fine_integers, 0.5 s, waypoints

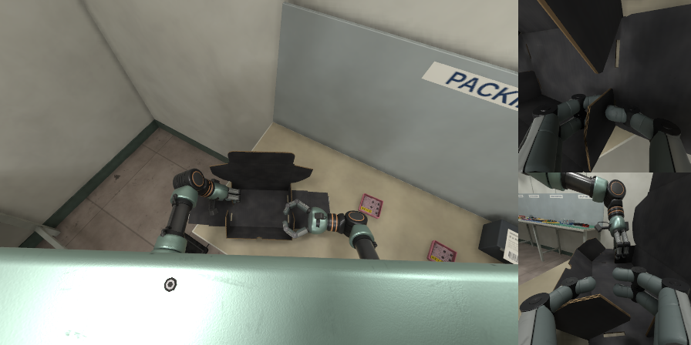R 338 -74 880, 12 98 -14, 99 -10 13, 21, tips 0 -20 130, 12 18 131, -12 18 131. L 421 110 825, 12 -48 -87, 6 88 -47, 1, tips 0 10 126, 12 -9 133, -12 -8 131. Base. Head 2 62. Camera 115 2 1629, 47 1 -88, 3 -100 0
33842,-7353,87980,-13412,-13603,-13124,2056,0,-1972,12974,1152,1793,13084,-1151,1795,13057,42127,11022,82509,378,29208,-7398,126,0,978,12622,1151,-939,13295,-1152,-777,13096,0,0,0,315,10837

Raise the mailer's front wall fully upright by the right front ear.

36388,-7400,88387,-13435,-13623,-13113,1990,0,-1972,12998,1151,1785,13081,-1151,1801,12989,41915,10905,82225,492,29222,-7483,0,0,791,12980,1152,94,12405,-1151,111,12596,-19,-26,-2,321,10831
